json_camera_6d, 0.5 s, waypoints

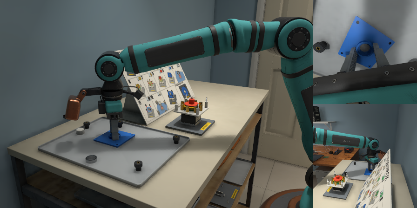R -138 97 885, 0 95 32, 26 31 -91, 39. Base. Camera 399, 0 -95 -32
{"arm": {"position": [-0.138, 0.097, 0.885], "rotation": [0.966, -0.088, 0.244, 0.259, 0.311, -0.914], "gripper": 0.039}, "base": [0.000, 0.000, 0.000]}

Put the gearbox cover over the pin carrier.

{"arm": {"position": [-0.120, -0.008, 0.859], "rotation": [0.964, -0.093, 0.249, 0.266, 0.306, -0.914], "gripper": 0.000}, "base": [0.000, 0.000, 0.000]}
